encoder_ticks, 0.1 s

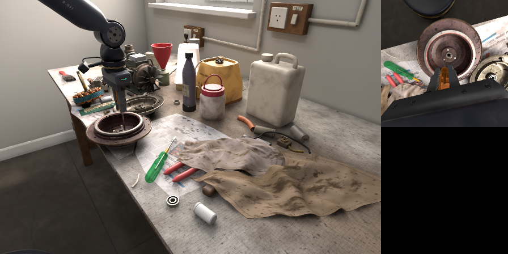R joints -1 56 75 0 49 -2, 581 11 130, 0 0 -100, -5 100 0, 19. Torso joints 570. Base. Camera 348 -702 461, 50 71 -49, 82 -58 0
2035,2683,2898,2049,2611,2028,19,570,0,0,2048

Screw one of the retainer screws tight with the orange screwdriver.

2036,2683,2897,2048,2613,1693,0,570,0,0,2048
